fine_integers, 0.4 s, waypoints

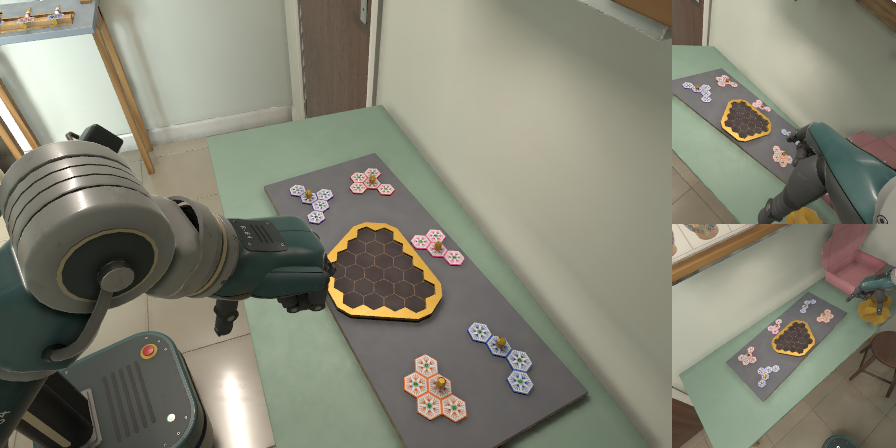R 360 -461 279, 3 8 -100, 100 3 3, 72, tips 15 -12 123, 16 105 124, 6 44 74, -10 40 66, -21 39 60. Camera 281 -701 636, 36 59 -72, 86 -52 0
35985,-46120,27930,-21587,-22282,-1201,7188,1510,-1229,12299,1560,10546,12382,589,4371,7427,-1014,4041,6588,-2143,3902,5975

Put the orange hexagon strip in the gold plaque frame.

46349,-50991,17084,-20856,-23331,-467,7173,1492,-1200,12307,1574,10563,12423,591,4370,7417,-1022,3979,6598,-2082,3861,5941
